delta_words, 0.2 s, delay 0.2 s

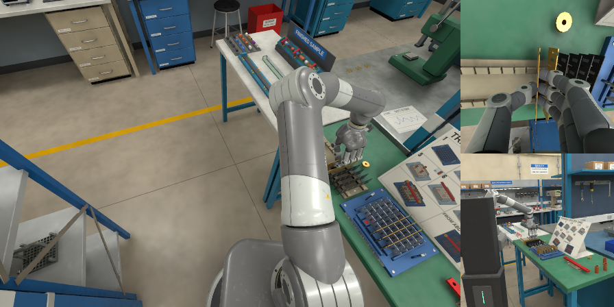R 475 764 519, 5 99 -15, 35 -15 -92, 0, tips 0 -10 175, 30 9 177, 0 9 177, -30 9 178. Base. Camera 815, 0 81 58, 100 0 0

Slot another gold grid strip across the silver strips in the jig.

R right 1 up 22 tipaway 0t500525486i500487494m500486494r500485493 B500500500
